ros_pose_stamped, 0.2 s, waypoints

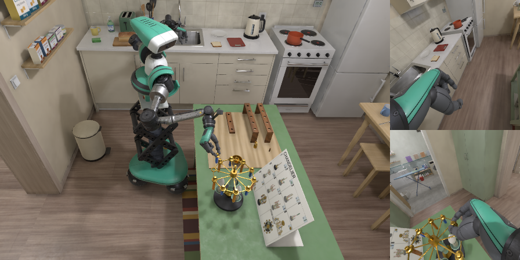R 173 -779 330, 37 -67 -64, -88 -47 -2, 1, tips 16 35 124, 16 58 125, 6 45 63, -10 43 56, -22 42 50. L 327 404 380, 13 -23 -97, -87 -50 0, 16, tips 15 -25 124, 15 -69 126, 6 -43 74, -10 -40 66, -22 -39 59. Base. Camera -218 -1558 1278, 24 69 -68, 95 -29 4
right_pose: {position: {x: 0.1730, y: -0.7786, z: 0.3296}, orientation: {x: 0.774, y: -0.471, z: 0.365, w: 0.212}}
right_gripper: {position: 0.0012}
right_thumb: {thumb_x: 0.0162, thumb_y: 0.0352, thumb_z: 0.1243}
right_index: {index_x: 0.0161, index_y: 0.0580, index_z: 0.1254}
right_middle: {middle_x: 0.0063, middle_y: 0.0448, middle_z: 0.0629}
right_ring: {ring_x: -0.0105, ring_y: 0.0433, ring_z: 0.0556}
right_little: {little_x: -0.0221, little_y: 0.0418, little_z: 0.0505}
left_pose: {position: {x: 0.3269, y: 0.4042, z: 0.3799}, orientation: {x: 0.859, y: -0.495, z: 0.114, w: 0.065}}
left_gripper: {position: 0.0159}
left_thumb: {thumb_x: 0.0155, thumb_y: -0.0251, thumb_z: 0.1242}
left_index: {index_x: 0.0154, index_y: -0.0690, index_z: 0.1257}
left_middle: {middle_x: 0.0058, middle_y: -0.0431, middle_z: 0.0744}
left_ring: {ring_x: -0.0100, ring_y: -0.0401, ring_z: 0.0661}
left_little: {little_x: -0.0216, little_y: -0.0394, little_z: 0.0593}
base: {forward: 0.0000, left: 0.0000, turn_left: 0.000}

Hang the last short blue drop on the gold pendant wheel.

right_pose: {position: {x: 0.1634, y: -0.7862, z: 0.3163}, orientation: {x: 0.773, y: -0.473, z: 0.363, w: 0.217}}
right_gripper: {position: 0.0000}
right_thumb: {thumb_x: 0.0180, thumb_y: 0.0464, thumb_z: 0.1210}
right_index: {index_x: 0.0177, index_y: 0.0475, index_z: 0.1218}
right_ring: {ring_x: -0.0107, ring_y: 0.0436, ring_z: 0.0555}
right_little: {little_x: -0.0216, little_y: 0.0418, little_z: 0.0504}
left_pose: {position: {x: 0.3271, y: 0.4046, z: 0.3797}, orientation: {x: 0.859, y: -0.495, z: 0.114, w: 0.066}}
left_gripper: {position: 0.0162}
left_thumb: {thumb_x: 0.0152, thumb_y: -0.0245, thumb_z: 0.1242}
left_index: {index_x: 0.0147, index_y: -0.0689, index_z: 0.1252}
left_middle: {middle_x: 0.0057, middle_y: -0.0432, middle_z: 0.0746}
left_ring: {ring_x: -0.0101, ring_y: -0.0400, ring_z: 0.0661}
left_little: {little_x: -0.0215, little_y: -0.0395, little_z: 0.0594}
base: {forward: 0.0000, left: -0.0001, turn_left: 0.000}
